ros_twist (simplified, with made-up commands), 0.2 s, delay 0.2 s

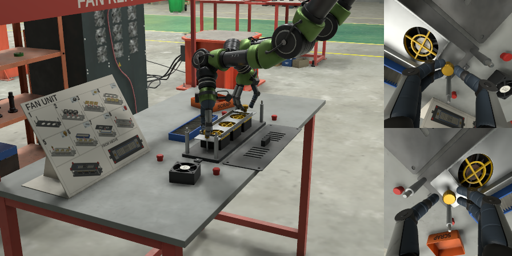R 580 -174 88, 1 0 -100, 55 83 1, 34, tips 0 -26 145, 12 25 146, -12 25 146. L 582 171 89, 1 -1 -100, -51 86 -1, 15, tips 0 18 144, 12 -13 145, -12 -15 145. Base. Camera -131 1616 647, 45 -83 -32, -88 -47 -1

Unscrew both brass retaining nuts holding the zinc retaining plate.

right_twist: {linear: {x: 0.001, y: 0.002, z: 0.001}, angular: {x: -0.01, y: -0.01, z: -1.91}}
right_gripper: {position: 0.034}
right_thumb: {thumb_x: 0.000, thumb_y: 0.000, thumb_z: 0.000}
right_index: {index_x: 0.000, index_y: 0.000, index_z: 0.000}
right_middle: {middle_x: 0.000, middle_y: 0.000, middle_z: 0.000}
left_twist: {linear: {x: 0.001, y: -0.001, z: -0.005}, angular: {x: 0.02, y: 0.01, z: 1.96}}
left_gripper: {position: 0.000}
left_thumb: {thumb_x: 0.000, thumb_y: 0.000, thumb_z: 0.000}
left_index: {index_x: 0.000, index_y: 0.000, index_z: 0.000}
left_middle: {middle_x: 0.000, middle_y: 0.000, middle_z: 0.000}
cmd_vel: {linear: {x: 0.000, y: 0.000}, angular: {z: 0.00}}
